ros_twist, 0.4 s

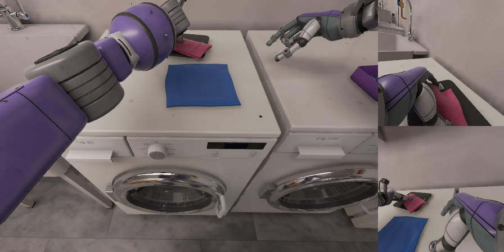R 660 -201 101, -3 69 -72, 100 2 -2, 43, tips 15 7 124, 15 87 125, 6 44 74, -10 41 66. L 846 112 40, 68 -26 -68, -36 -93 0, 60, tips 14 4 122, 14 -98 124, 6 -43 74, -10 -40 66. Camera 194 4 332, 63 3 -77, 5 -100 0

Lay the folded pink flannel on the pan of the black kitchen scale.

right_twist: {linear: {x: 0.000, y: 0.000, z: 0.000}, angular: {x: 0.00, y: 0.00, z: 0.00}}
right_gripper: {position: 0.044}
right_thumb: {thumb_x: 0.000, thumb_y: 0.000, thumb_z: 0.000}
right_index: {index_x: 0.000, index_y: 0.000, index_z: 0.000}
right_middle: {middle_x: 0.000, middle_y: 0.000, middle_z: 0.000}
right_ring: {ring_x: 0.000, ring_y: 0.000, ring_z: 0.000}
left_twist: {linear: {x: -0.053, y: -0.014, z: 0.090}, angular: {x: 0.00, y: 0.00, z: 0.00}}
left_gripper: {position: 0.049}
left_thumb: {thumb_x: 0.008, thumb_y: -0.033, thumb_z: 0.009}
left_index: {index_x: 0.003, index_y: 0.029, index_z: 0.006}
left_middle: {middle_x: 0.000, middle_y: 0.000, middle_z: 0.000}
left_ring: {ring_x: 0.000, ring_y: 0.000, ring_z: 0.000}
